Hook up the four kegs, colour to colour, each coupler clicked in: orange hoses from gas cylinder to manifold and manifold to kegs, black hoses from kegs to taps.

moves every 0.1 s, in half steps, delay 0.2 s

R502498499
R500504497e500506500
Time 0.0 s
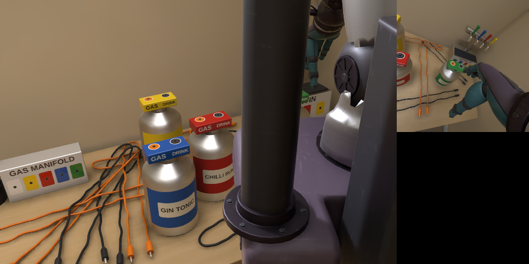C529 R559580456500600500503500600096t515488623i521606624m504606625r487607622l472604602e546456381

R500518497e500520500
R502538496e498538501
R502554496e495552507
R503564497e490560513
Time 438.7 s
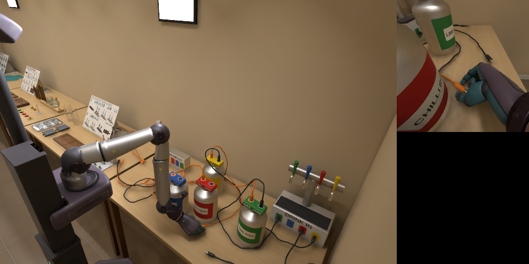C529 R503748456548577542563503422011t515528624i516565625m506543574r490540566l478539559e454627479

Rt500504499i500497499
Rt500511498i501491498m500500497r500501498l501500498
Rt501516496i502486496r500500497
Rt501514496i502486496m500500497l501500497
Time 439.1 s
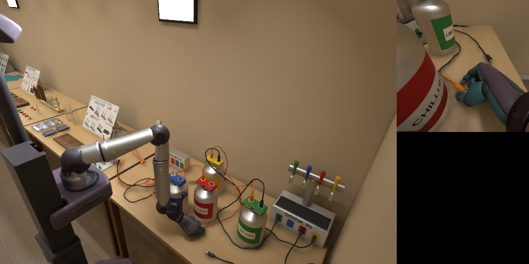C529 R503748456549577542563502422010t516529624i516564625m506543574r490540566l478539559e454627479

Rt499507498i500493498m500500497r500500497
R496502501t500515495i502485495m500500497r500500497l500500498
R496500501t501524490i503477490m500500497r500500497l500500498
Rt502524490i504476490m500500497r500500497l500500498
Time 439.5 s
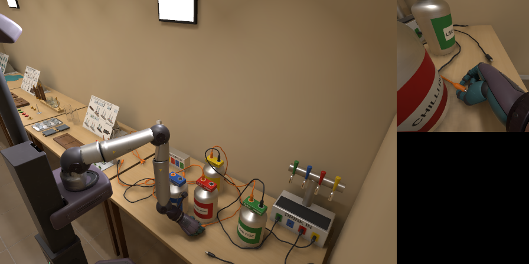C529 R503749456549577542563502422003t516534623i516561624m506543570r490540562l479539556e454627479

R498498498t502524490i502476489m500500497l500501498
Ri499476489m500500497r500501497l500501498
Rm500500497l500501498
Rm500501498l500501498
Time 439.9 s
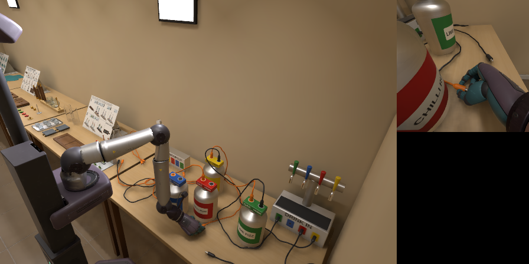C529 R503749456549577542563503422002t515535623i516560624m506543566r490540559l479540554e454627479

R498500498m500501498r499501499
hold
hold
R501486494498502502500t504524490r500501499
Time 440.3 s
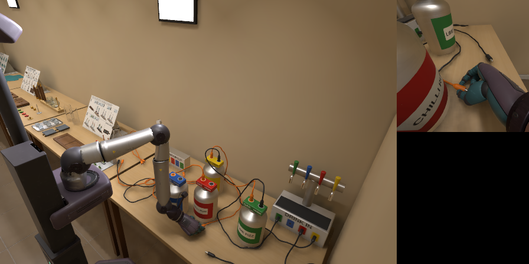C529 R503749456548577542563503422002t515535623i518560624m506544563r490541557l478541551e454627479

R505470487495502505500
R512446479491504508500t504521491i502479491m500501500r500501499
R517426474486506511500t504513495i500487495m500501499r500501499l500501499
R521404471483506516500t504509497i500491497
R523386473481508518500
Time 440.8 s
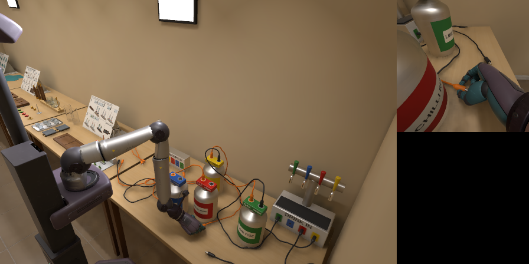C529 R504744454547579539561502421002t515535623i517560624m506545563r490542556l478541551e452619479

R523376475482508524500t503511497i501490497
R523370481487510527500t501509497i501491497
R521368485492512532500t500510497i502489496m500500501
R520370488497514533500t499510497i502491497
